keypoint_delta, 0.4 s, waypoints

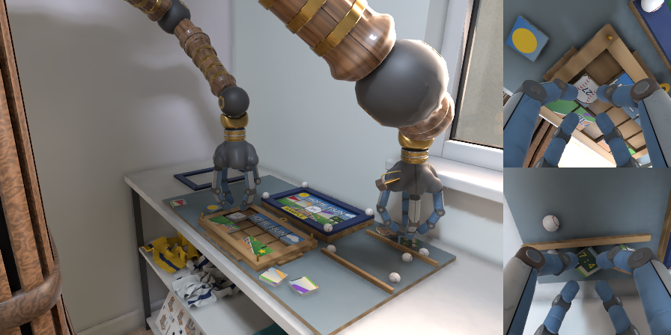R 402 424 830, 7 100 3, 26 -5 96, 42, tips 0 -31 179, 31 0 179, 0 31 179, -31 0 179. L -41 408 949, 2 100 -6, 79 2 61, 42, tips 0 31 178, 31 0 179, 0 -30 179, -31 0 179. Base. Camera 488, 0 31 95, 100 0 0

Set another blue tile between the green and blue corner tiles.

R500500500501500504499501496t500501500i500500500m500500500r500500500 L499525501505500501498500496t500499500i499500500m500501500r501500500 B500500500
